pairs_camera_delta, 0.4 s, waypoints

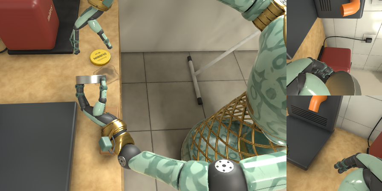R -145 -135 615, 17 83 52, -98 10 16, 81, tips 13 -10 103, 18 89 104, 3 89 106. L -129 -31 529, -6 -100 -8, 83 0 -56, 66, tips 13 0 105, 17 -79 106, 4 -79 105. Camera 614, 6 -53 -85

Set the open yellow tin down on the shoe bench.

R: position x=+13 y=+53 z=-87 rotation rx=-19.0 ry=+15.1 rz=+9.2 thumb thumb_x=+0 thumb_y=+0 thumb_z=+0 index index_x=+0 index_y=+0 index_z=+0 middle middle_x=+0 middle_y=+0 middle_z=+0 | L: position x=+0 y=+0 z=+0 grip=-15 thumb thumb_x=+0 thumb_y=-16 thumb_z=+0 index index_x=-1 index_y=+11 index_z=+1 middle middle_x=+1 middle_y=+7 middle_z=+0
